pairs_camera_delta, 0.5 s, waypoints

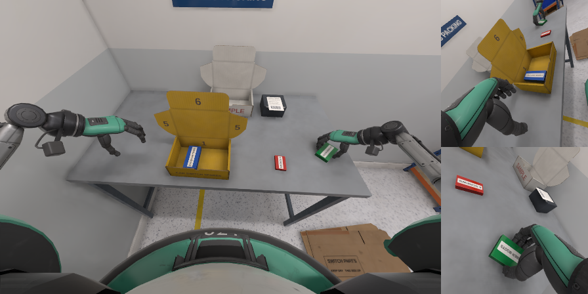R 486 18 673, 0 60 80, -68 -59 45, 53, tips 16 11 125, 21 79 125, 4 79 125, -13 78 122, -28 76 109. L -306 -5 496, 5 55 83, -78 55 -31, 73, tips 15 -3 124, 21 -90 125, 4 -91 125, -13 -91 122, -27 -89 109. Base. Head 0 52. Camera 1418, 0 -60 -80

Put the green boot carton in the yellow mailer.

R: position x=+0 y=-36 z=-46 rotation rx=+0.0 ry=-0.2 rz=-0.1 grip=-15 thumb thumb_x=+0 thumb_y=+12 thumb_z=-1 index index_x=+0 index_y=-7 index_z=+0 middle middle_x=+0 middle_y=-5 middle_z=+0 ring ring_x=+0 ring_y=-3 ring_z=-1 little little_x=+0 little_y=-2 little_z=+0 | L: position x=+0 y=+0 z=+0 grip=-1 thumb thumb_x=+0 thumb_y=-1 thumb_z=+0 index index_x=+0 index_y=+0 index_z=+0 middle middle_x=+0 middle_y=+1 middle_z=+0 ring ring_x=+0 ring_y=+0 ring_z=+0 little little_x=-1 little_y=-4 little_z=-2 | base forward=+0 left=+0 turn_left=+0.0 | head pan=-0.1 tilt=+0.0
